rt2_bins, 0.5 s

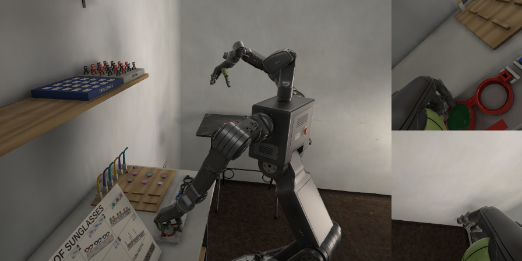R 480 -178 453, 0 0 -100, 100 0 0, 96, tips 15 -12 123, 21 106 124, 4 106 125, -13 107 122, -28 104 102. L 204 527 16, 1 1 -100, -87 -49 -2, 21, tips 16 -21 107, 17 -72 108, 6 -43 72, -9 -40 64, -21 -39 58. Base. Camera -480 1206 782, 60 -73 -34, -77 -64 1

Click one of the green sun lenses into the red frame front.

0 128 128 128 128 128 128 0 128 128 128 128 128 128 128 128 128 128 128 128 128 128 128 127 128 131 126 129 128 215 127 134 128 128 128 127 128 128 129 128 128 129 128 128 128 128 128 128
